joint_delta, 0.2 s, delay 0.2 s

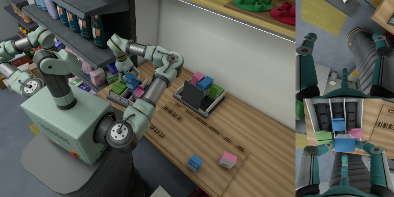R joints 102 7 -86 104 -128 121 0, 432 32 210, 17 -7 -98, -56 -83 -3, 44, tips 0 -34 146, 30 18 146, -18 10 143. L joints 110 89 -87 136 -122 134 -47, 272 402 204, 0 0 -100, 68 -74 0, 142, tips 0 82 147, 71 -41 147, -71 -41 147. Torso joints 381. Base. Camera -200 -450 929, 57 32 -75, 50 -87 1

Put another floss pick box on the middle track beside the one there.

R443481475500454463501484t500510497i491487496m500500500 L500500500501501498502500t500500500 B500500500
